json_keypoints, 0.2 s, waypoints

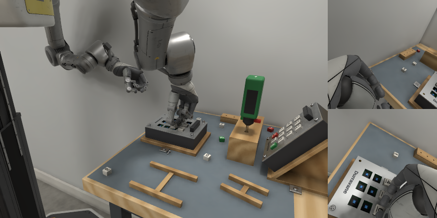R 490 -151 943, -26 -18 -95, 68 66 -32, 2, tips 18 38 122, 19 64 124, 7 48 70, -11 46 62. L 395 81 980, 22 -69 -69, -92 -38 9, 3, tips 17 -36 122, 19 -65 124, 7 -47 81, -11 -44 71. Base. Camera 361 -742 1230, 15 92 -36, 99 -16 1
{"right": {"points": [521.5, -129.3, 1056.8, 482.3, -158.2, 946.5, 497.3, -143.6, 939.6], "thumb": [17.6, 37.9, 122.4], "index": [19.0, 64.2, 123.5], "middle": [6.8, 48.0, 70.1], "ring": [-10.6, 46.3, 61.8]}, "left": {"points": [369.0, 164.3, 1062.8, 384.1, 76.6, 981.4, 405.5, 85.4, 979.3], "thumb": [17.4, -36.5, 122.0], "index": [18.5, -64.7, 123.7], "middle": [6.9, -47.3, 80.5], "ring": [-10.7, -43.5, 71.3]}, "base": [0.0, 0.0, 0.000]}

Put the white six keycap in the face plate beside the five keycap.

{"right": {"points": [522.6, -138.7, 1055.9, 483.3, -158.3, 943.8, 496.9, -144.6, 938.4], "thumb": [17.6, 44.0, 120.4], "index": [19.6, 60.1, 121.5], "middle": [6.9, 48.0, 70.0], "ring": [-10.6, 46.3, 61.9]}, "left": {"points": [369.3, 164.4, 1062.7, 384.3, 76.7, 981.4, 406.0, 85.5, 979.2], "thumb": [17.1, -36.0, 121.8], "index": [18.5, -64.6, 123.4], "middle": [6.8, -47.2, 80.6], "ring": [-10.4, -43.5, 71.9]}}
